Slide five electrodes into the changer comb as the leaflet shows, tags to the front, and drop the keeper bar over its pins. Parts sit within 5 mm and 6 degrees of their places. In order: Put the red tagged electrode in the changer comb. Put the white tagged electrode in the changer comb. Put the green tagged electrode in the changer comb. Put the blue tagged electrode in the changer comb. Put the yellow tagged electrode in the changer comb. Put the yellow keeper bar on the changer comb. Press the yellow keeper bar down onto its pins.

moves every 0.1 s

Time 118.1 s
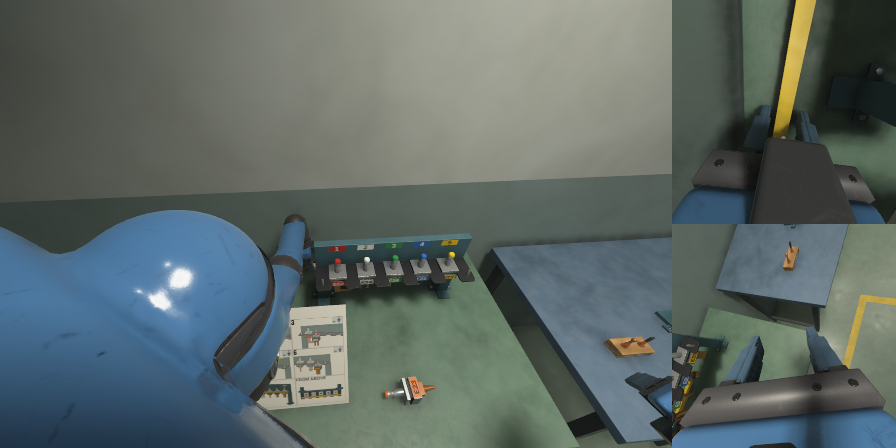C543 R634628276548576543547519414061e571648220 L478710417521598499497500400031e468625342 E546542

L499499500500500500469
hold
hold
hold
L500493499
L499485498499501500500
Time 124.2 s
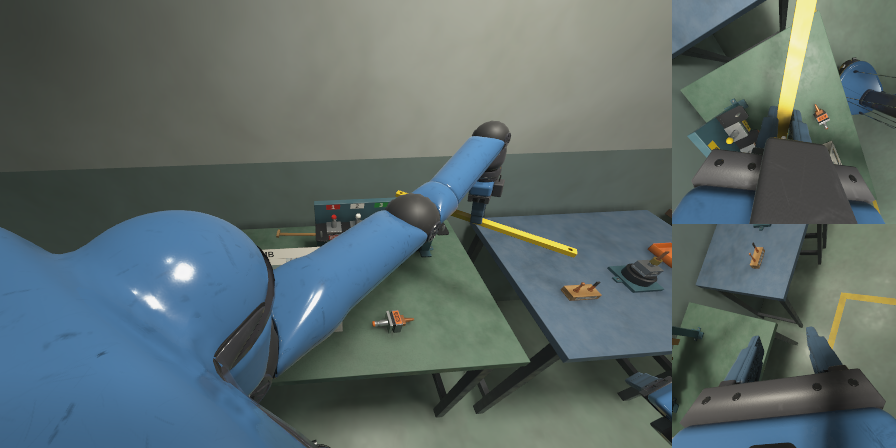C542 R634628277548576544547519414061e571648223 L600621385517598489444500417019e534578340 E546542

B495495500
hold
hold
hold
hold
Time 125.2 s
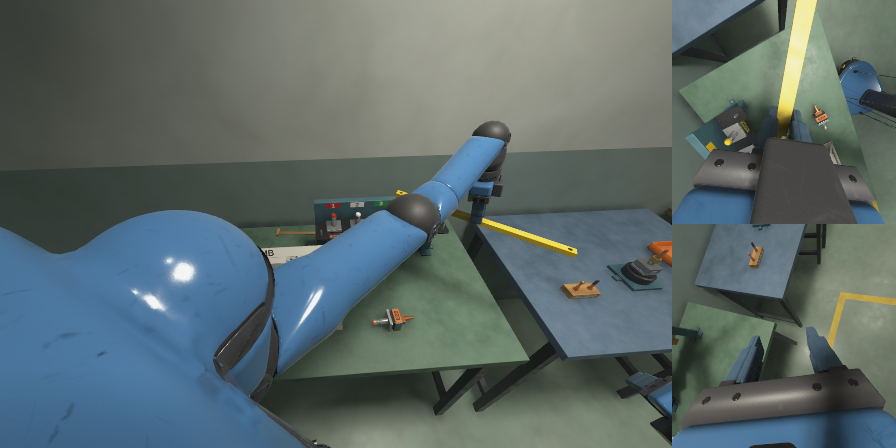C543 R634628276548576543547519414061e571648220 L600621385517598488444500417019e534577337 E546542

L490505506499497500500
L479510511499493501500
L470514517499490501500
L464516521498488501500
L460520521498487500500
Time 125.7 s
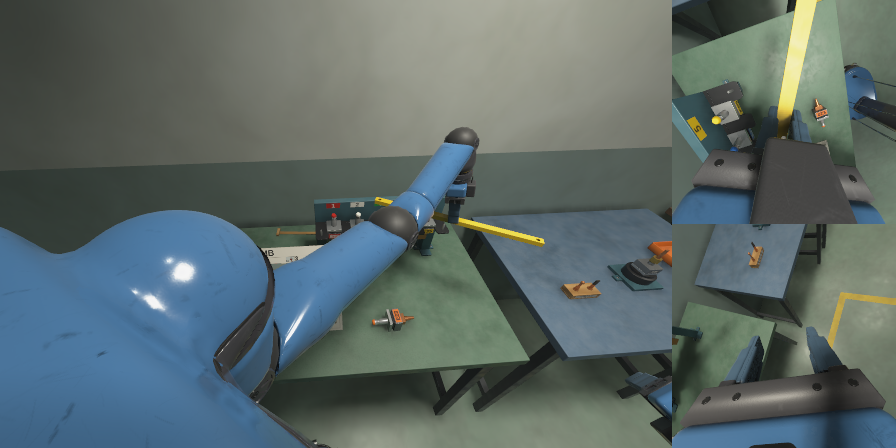C543 R634628277548576543547519414061e571648220 L589628393517598489457497410019e527588341 E546542

L460522518498487500500
L460523515498486501500
L460522514499487501500
L460520515500487501500
L460516518500487500500
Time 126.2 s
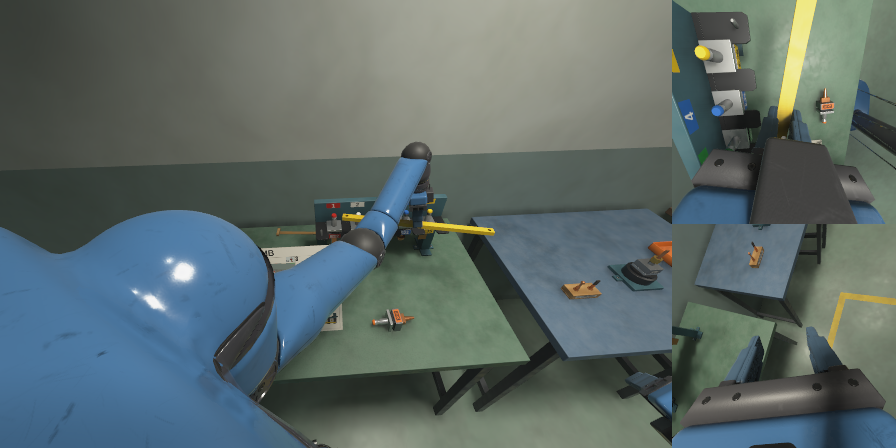C543 R634628276548576543547519414061e571648220 L564642404520598492485495401019e513605343 E546542

L460512523501487500500
L460509526503488500500
L464509526503490500500
L471511523503492500500
L482511514503495501500
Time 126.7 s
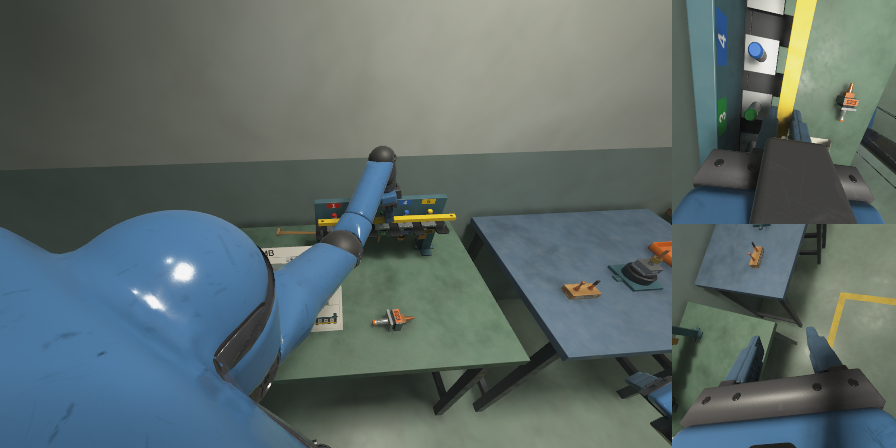C543 R634628276548576543548519414061e571648220 L547648417521598499503499400019e502609346 E546542

L492511505
L498505501500499500500
hold
L500498499
hold
hold
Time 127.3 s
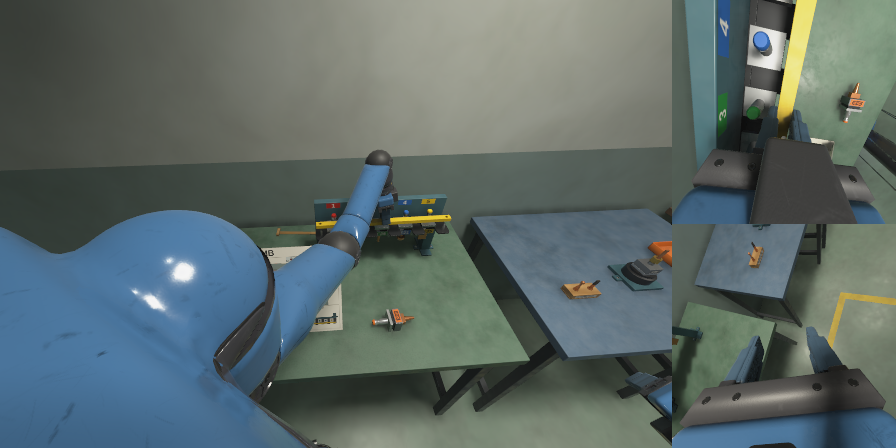C543 R634628276548576543547519414061e571648220 L545652419521598501506499400019e501610346 E546542

hold
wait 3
L500497499
hold
hold
hold
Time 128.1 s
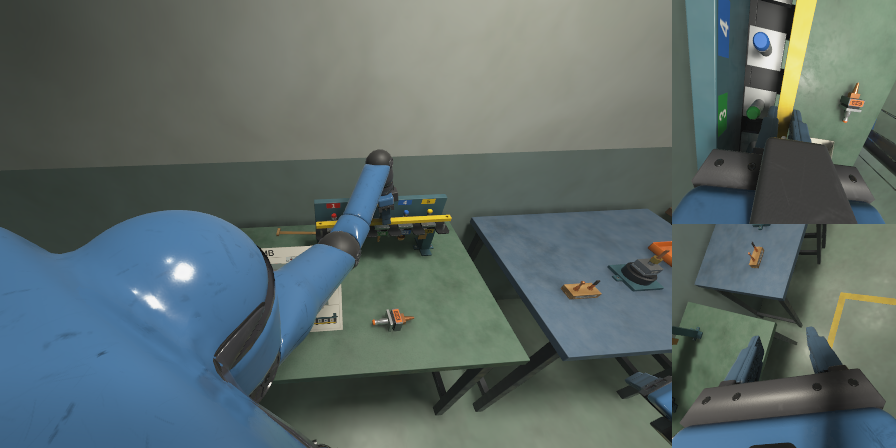C543 R634628276548576543547519414061e571648220 L545651418521598501506499400019e501610346 E546542

L501505500501501500500
L501510501
L501511500
L500508500
L499507499
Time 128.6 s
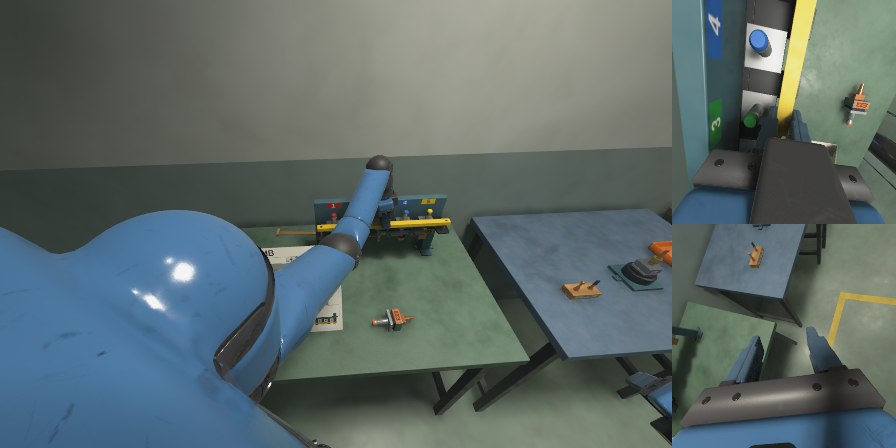C543 R634628276548576543547519414061e571648220 L546656419521598501505500400019e501611346 E546542

L499507499
L499507500
L500507500
L500506499
L500504499
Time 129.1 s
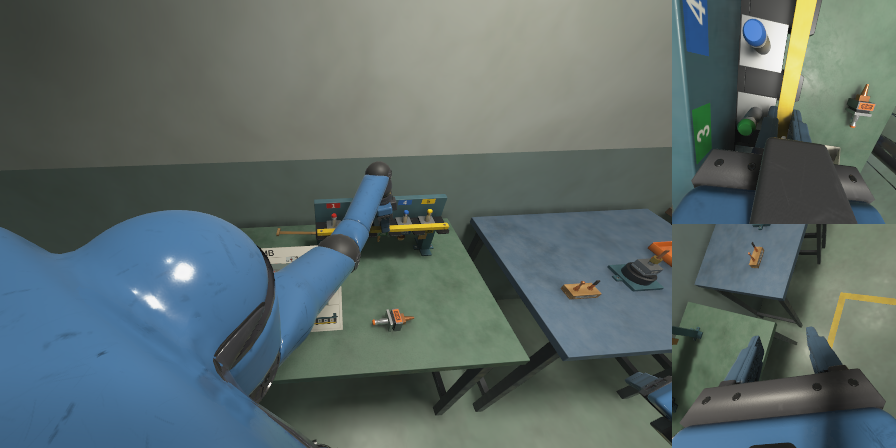C543 R634628276548576543547519414061e571648220 L545661419521598501505500400019e501612345 E546542

L500501499
hold
hold
L499498500
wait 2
L500498499
hold
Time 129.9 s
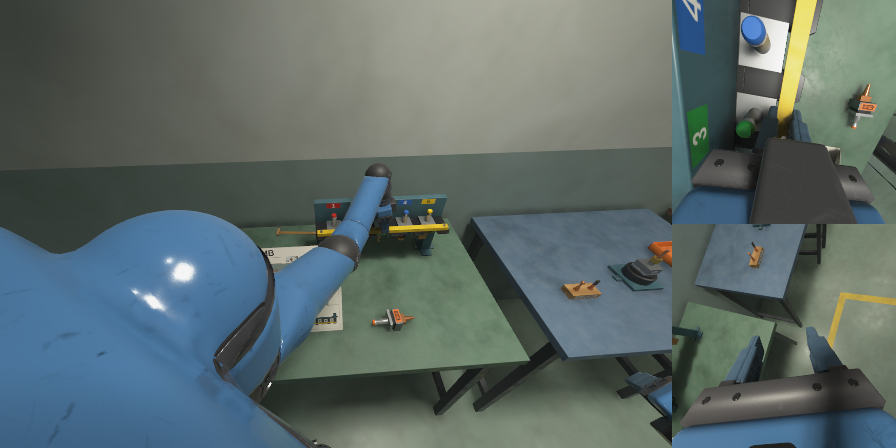C543 R634628276548576543547519414061e571648220 L545662419521598501505500400019e501612345 E546542

L500499499500501500510
L500499499500501500508
hold
hold
L499499503501500500500
L499502501
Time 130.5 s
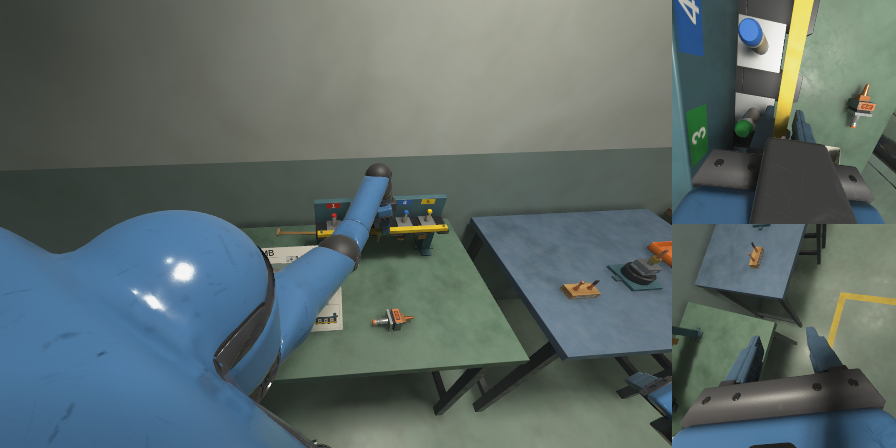C543 R634628277548576543547519414061e571648221 L546662419521598501504500400027e501611346 E546542

hold
hold
hold
hold
L497487499
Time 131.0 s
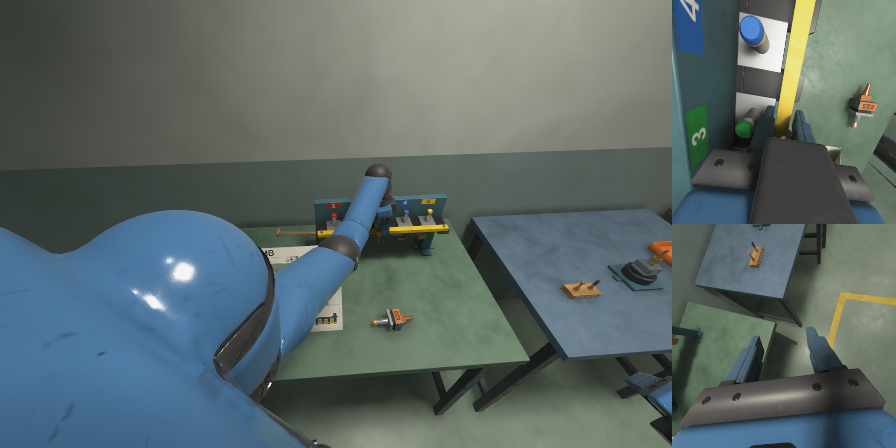C543 R634628277548576543547519414061e571648220 L545662419521598501504500400027e501612345 E546542

L495476498501500500500
L495477490503502501500
L498486479506504501540
L508501470508505501540
L518515465508507500540
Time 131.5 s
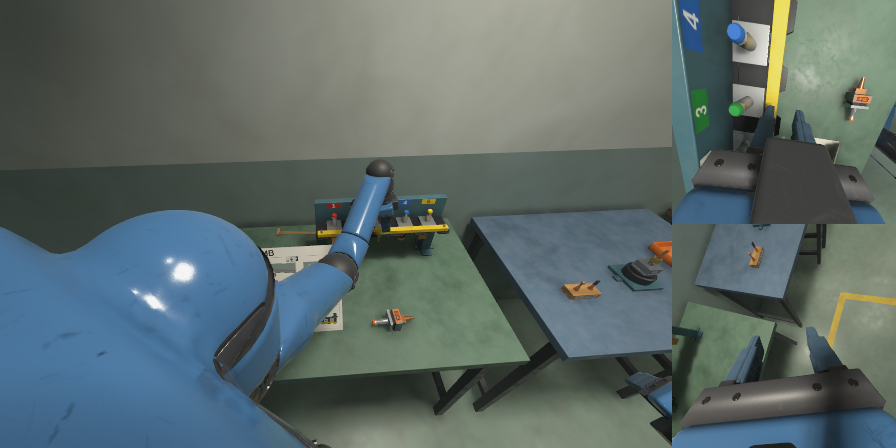C543 R634628276548576543547519414061e571648220 L545654411520598509499509400027e500622337 E546542

L525521463508508500540
L527521464509508499535
L527520464509508498500
L525520463508507498500
L523518462508507498500
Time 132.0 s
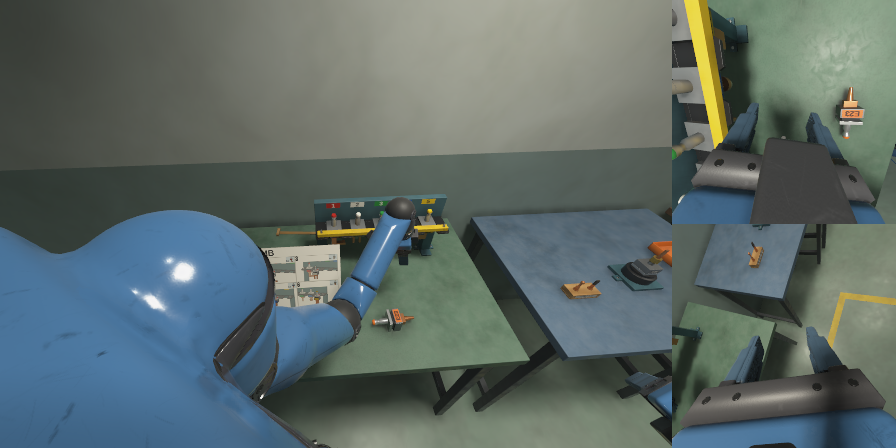C543 R634628276548576543547519414061e571648220 L557664392524595521486524404070e500639317 E546542

L521517461509507498500
L519516463508507497500
L517513467507506497500
L513509476505504498500
L508506486503503499500
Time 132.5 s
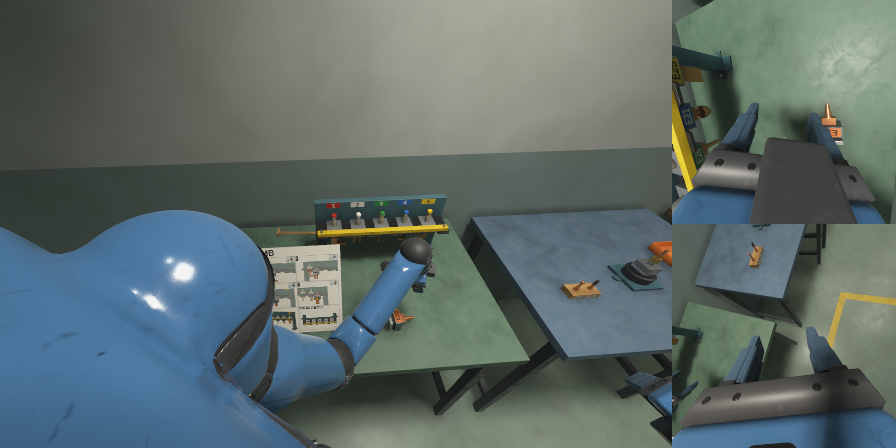C543 R634628277548576543547519414061e571648220 L568673372532589532476540411070e496648301 E546542

L504503494
hold
hold
hold
hold
hold
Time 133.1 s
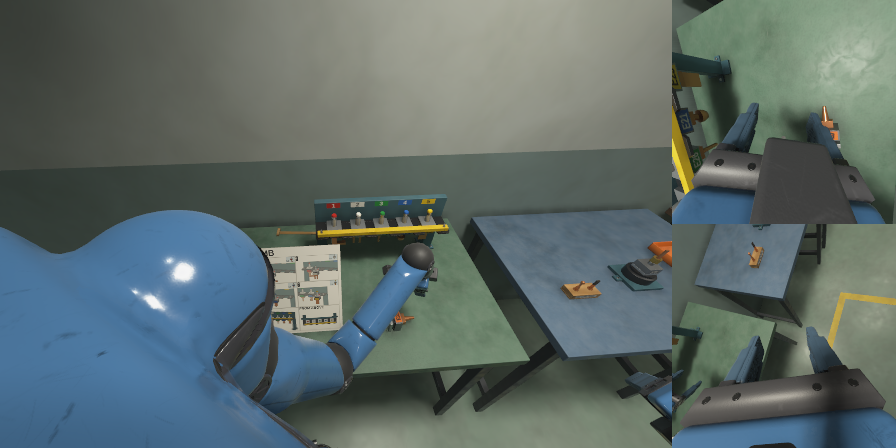C543 R634628277548576543547519414061e571648220 L569674370533589532475541412070e495648299 E546542

hold
hold
L500501500
hold
L499500500
hold
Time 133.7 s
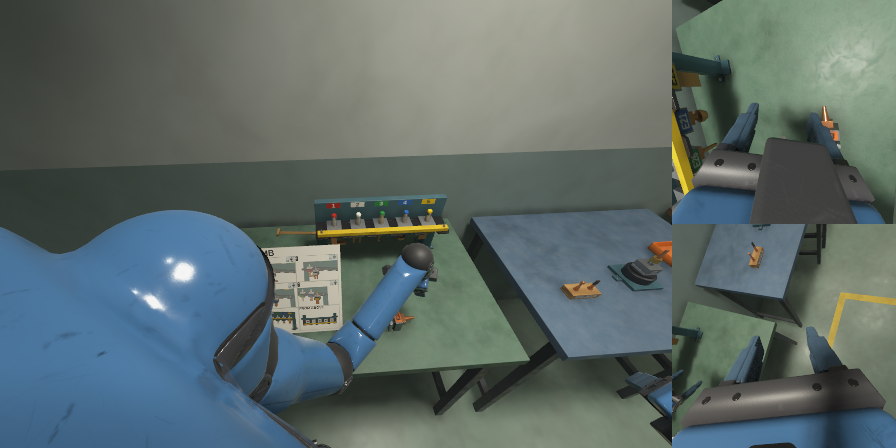C543 R634628277548576543547519414061e571648220 L569674370533589532475541412070e495649299 E546542

L500499500
hold
hold
hold
hold
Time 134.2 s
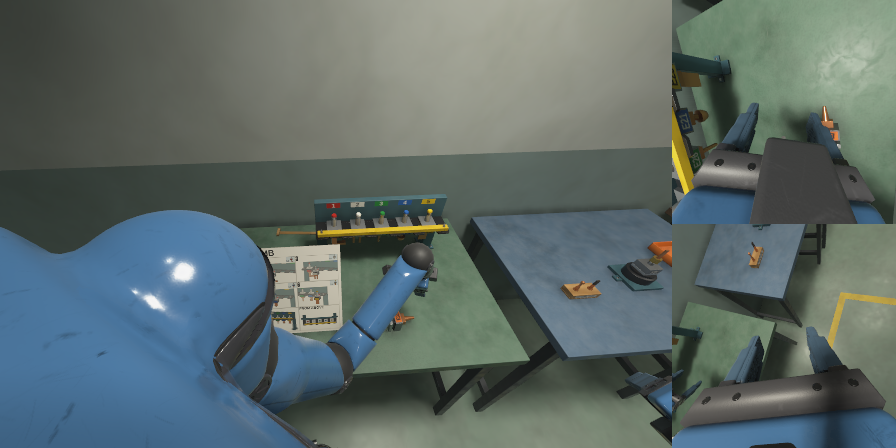C543 R634628277548576543547519414061e571648220 L569674370533589532475541412070e495648299 E546542

done
